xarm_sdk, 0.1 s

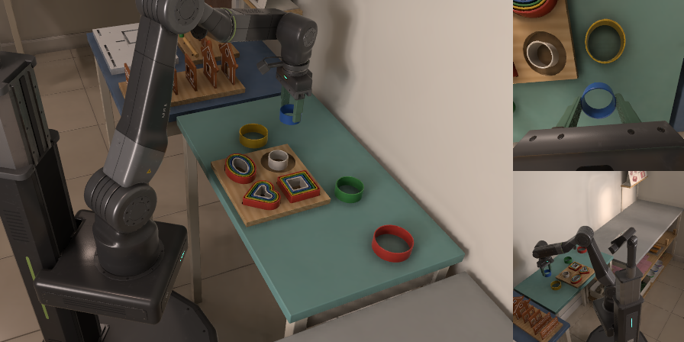R 382 398 86, 0 1 -100, -57 82 1, 58. Base. Camera 480 -819 877, -11 76 -64, 98 18 4
arm.set_servo_cartesian([382.1, 397.9, 85.6, 179.7, 0.3, -145.3])
arm.set_gripper_position(446)
base.move(0.0, 0.0, 0.0)

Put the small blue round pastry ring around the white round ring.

arm.set_servo_cartesian([378.2, 343.4, 84.0, 179.9, 0.0, -145.3])
arm.set_gripper_position(369)
